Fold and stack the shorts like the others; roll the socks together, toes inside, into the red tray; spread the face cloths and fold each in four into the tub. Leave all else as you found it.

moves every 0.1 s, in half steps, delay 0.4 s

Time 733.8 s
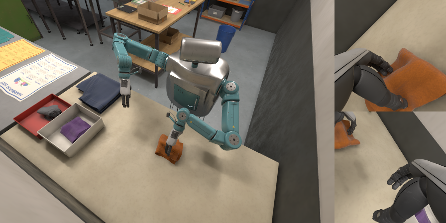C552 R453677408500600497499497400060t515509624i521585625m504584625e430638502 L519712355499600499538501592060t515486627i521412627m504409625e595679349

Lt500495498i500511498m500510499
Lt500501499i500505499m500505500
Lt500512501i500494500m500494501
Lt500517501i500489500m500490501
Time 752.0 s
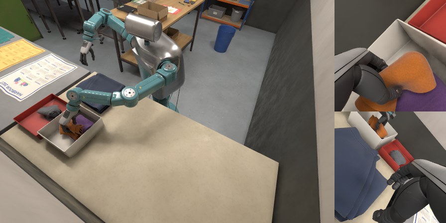C552 R370677499499600497462497408060t515509624i521585625m504584625e384638594 L373705375501600500550500587016t517467624i521436625m504436625e459661402

L489504485
L491506486
L494508489
L495508493
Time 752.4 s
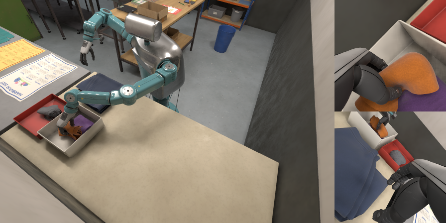C552 R370677499499600497462497408060t515509624i521585625m504584625e384638594 L371705372501600500550499587016t517467624i521436625m504437625e456661405

L497508495
hold
hold
hold
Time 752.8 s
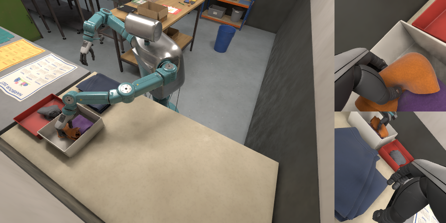C552 R370677499499600497462497408060t515509624i521585625m504584625e384638594 L370706370501600500550500587016t517467624i521436625m504436625e453660408

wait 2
L499502501
L499500501
L502496504
L505496507
L508498509
L508502512
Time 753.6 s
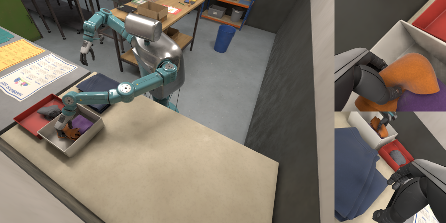C552 R370677499499600497462497408060t515509624i521585625m504584625e384638594 L369706369501600500550500587016t517467624i521436625m504436625e453660409

L505504512
L505508510
L503508505
L503508503
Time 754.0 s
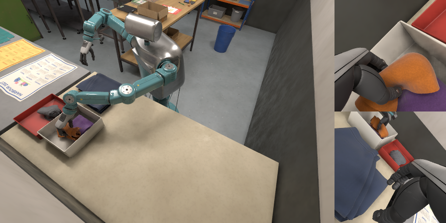C552 R370677499499600497462497408060t515509624i521585625m504584625e384638594 L370705371500600500550500587016t517467624i521436625m504436625e454661407

hold
hold
hold
Lt500481494i499514496m500506498
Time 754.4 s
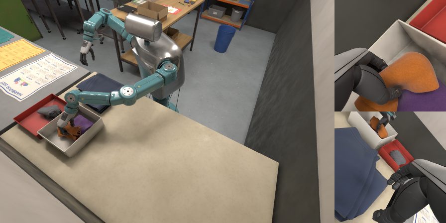C552 R370677499499600497462497408060t515509624i521585625m504584625e384638594 L371706373500600500550500587016t517467624i521436625m504437625e456662405

L503504500t499490497i500508498m500502499
L504504504t498503500i500498500m500496500
Lt498507500i501495500m500495500
L504504504t498507500i500495500m500496500
L503504503t498507500i500494500m500495500
L503502503t498506500i500495500m500495501
L503502505t498507500i500493500m500493501
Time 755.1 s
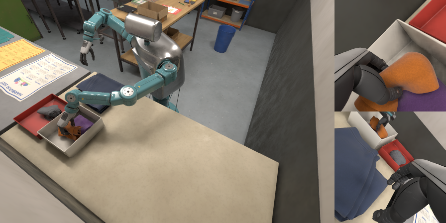C552 R370677499499600497462497408060t515509624i521585625m504584625e384638594 L371706373500600500550500587020t517470624i521435625m504435625e457662404

L503500505t498506500i500494500m500493501
L503500505t500505500i500493500m500493500
L503500505i500493500m500493499
L503502505t501503500i500493500m500493499
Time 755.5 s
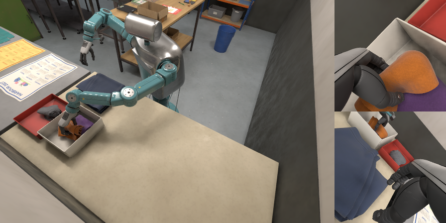C552 R370677499499600497462497408060t515509624i521585625m504584625e384638594 L372707374500600500550500587036t515479624i521428625m504428625e458662403

L503502505t501504500i500493499m500493499
L503502505t500504500i500494499m500494499
L503500505t500506500i500493499m500494499
L503500505m500495500
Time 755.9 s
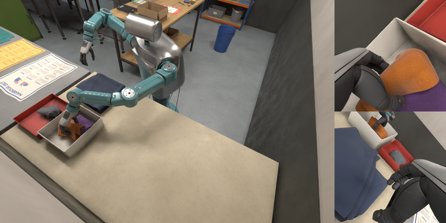C552 R370677499499600497462497408060t515509624i521585625m504584625e384638594 L373707375500600500550500587050t514485624i521420625m504420626e458663402

L503500505t500506500i500494500m500498501
L503502505m500500501
L503502505t500506500i500498501m500499501
L503500505i500500501m500498500
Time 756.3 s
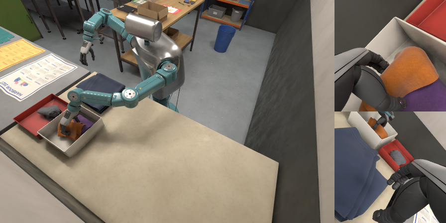C552 R370677498499600497462497408060t515509624i521585625m504584625e384638594 L374707377500600500550500587064t515490624i521411624m504411624e459663401

L503500505t500506500i500499501m500496500
L503500505m500495500
L503502505t500505500i500496500m500494500
L503500505t500504500i500496500m500494500
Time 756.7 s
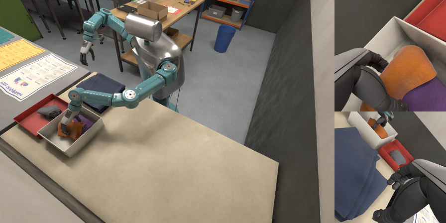C552 R370677498499600497462497408060t515509624i521585625m504584625e384638594 L374707378500600500550500587073t515495624i521406625m504409625e460663401

L503500505t500505500i500494500m500493500
L503500505t500504500i500495500m500494500
L502502504t500505499i500495499m500495500
L502500504i500497499m500499500
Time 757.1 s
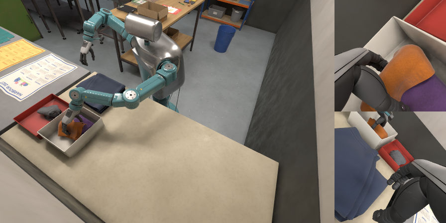C552 R370677499499600497462497408060t515509624i521585625m504584625e384638594 L375707379500600500550500587084t515502624i521403625m504403625e461664400

L502500504i500498499
hold
hold
hold
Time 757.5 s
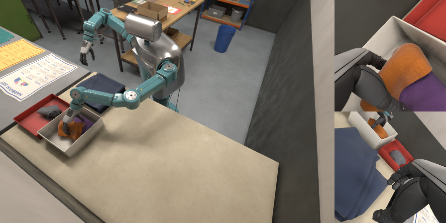C552 R370677499499600497462497408060t515509624i521585625m504584625e384638594 L375707380500600500550500587096t515508624i521396625m504396625e461664400

L500496497
L500490497t500501500i500496499
L497480497
L497470497i500497499m500499500
L499462499i500501500
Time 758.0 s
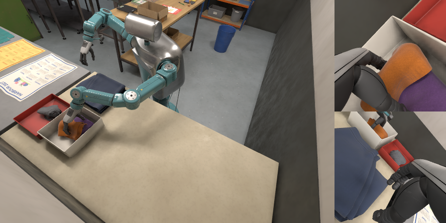C552 R370677498499600497462497408060t515509624i521585625m504584625e384638594 L376707381500600500550500587096t515509624i521397625m504396625e461664399

L499458499
L499456499
L500454500
L500454500
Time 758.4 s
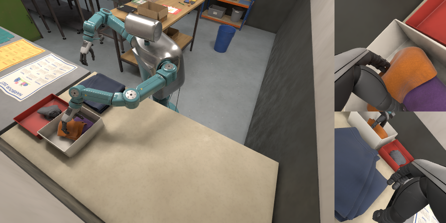C552 R370677498499600497462497408060t515509624i521585625m504584625e384638594 L375703380501600500550500587096t515510623i521394624m504396625e461662400

L500456500
L500460500
L500466500
L500476500
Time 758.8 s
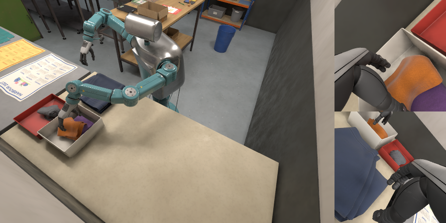C552 R370677498499600497462497408060t515509624i521585625m504584625e384638594 L375693380500600500550500587096t515510624i521396624m504395625e460657400

L500486500
hold
L500498500
hold
